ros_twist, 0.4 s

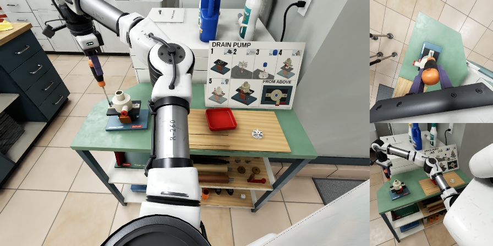R 861 30 269, -1 2 -100, 98 20 0, 31. Base. Head -24 48. Camera 242 -32 590, 61 -27 -74, -40 -92 0

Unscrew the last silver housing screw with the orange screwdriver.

twist: {linear: {x: 0.012, y: 0.005, z: 0.000}, angular: {x: 0.02, y: -0.05, z: 2.24}}
gripper: {position: 0.022}
cmd_vel: {linear: {x: 0.000, y: 0.000}, angular: {z: 0.000}}
head: {pan: 0.00, tilt: 0.00}
